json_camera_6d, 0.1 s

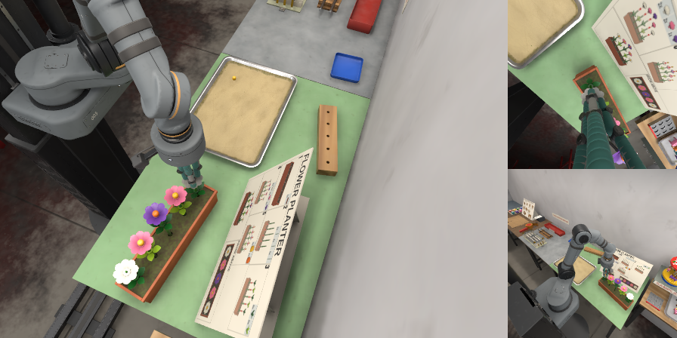R -154 20 777, -3 48 88, 97 24 -10, 19. Base. Camera 871, 3 -48 -88
{"arm": {"position": [-0.154, 0.020, 0.777], "rotation": [0.254, -0.845, 0.471, 0.967, 0.235, -0.100], "gripper": 0.019}, "base": [0.000, 0.000, 0.000]}

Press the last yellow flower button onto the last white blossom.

{"arm": {"position": [-0.154, 0.018, 0.774], "rotation": [0.254, -0.845, 0.471, 0.967, 0.235, -0.100], "gripper": 0.029}, "base": [0.000, 0.000, 0.000]}
